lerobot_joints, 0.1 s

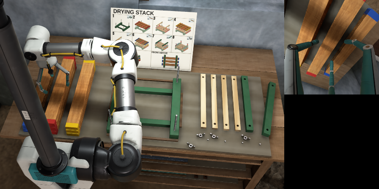R joints 106 -3 -96 89 101 -84 0, 526 202 114, 0 0 -100, 0 100 0, 102, tips 0 -57 200, 50 29 200, -50 29 200. Torso joints 284. Base. Camera -366 -312 1302, 59 7 -81, 10 -99 -1
{"j1.pos": 105.7, "j2.pos": -2.7, "j3.pos": -95.8, "j4.pos": 88.6, "j5.pos": 100.5, "j6.pos": -84.3, "j7.pos": 0.0, "grip.pos": 58, "thumb_x.pos": 0.0, "thumb_y.pos": -57.3, "thumb_z.pos": 199.6, "index_x.pos": 49.6, "index_y.pos": 28.7, "index_z.pos": 199.9, "middle_x.pos": -49.6, "middle_y.pos": 28.7, "middle_z.pos": 199.9, "t1.pos": 283.6, "forward.pos": 0.0, "left.pos": 0.0, "turn_left.pos": 0.0}

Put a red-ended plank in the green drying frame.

{"j1.pos": 105.5, "j2.pos": -2.4, "j3.pos": -96.0, "j4.pos": 89.0, "j5.pos": 100.1, "j6.pos": -83.8, "j7.pos": 0.3, "grip.pos": 58, "thumb_x.pos": 0.0, "thumb_y.pos": -56.8, "thumb_z.pos": 199.6, "index_x.pos": 48.9, "index_y.pos": 28.5, "index_z.pos": 199.9, "middle_x.pos": -49.0, "middle_y.pos": 28.5, "middle_z.pos": 199.9, "t1.pos": 283.6, "forward.pos": 0.0, "left.pos": 0.2, "turn_left.pos": 0.0}
